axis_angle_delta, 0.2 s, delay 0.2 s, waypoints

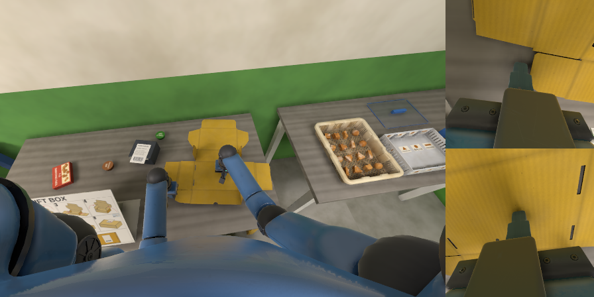R 477 22 795, 0 7 -100, 4 -100 -7, 0. L 350 271 803, 0 0 -100, 5 -100 0, 0. Base. Camera 96 4 1668, 53 3 -85, 6 -100 0

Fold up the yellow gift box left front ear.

right position: -0.2 -0.1 -0.9; rotation: -0.20 0.90 0.39 0.4
left position: 0.2 -0.5 -0.9; rotation: -0.14 0.98 0.12 0.1; gripper: 0.0
base: 0.0 0.0 -0.1
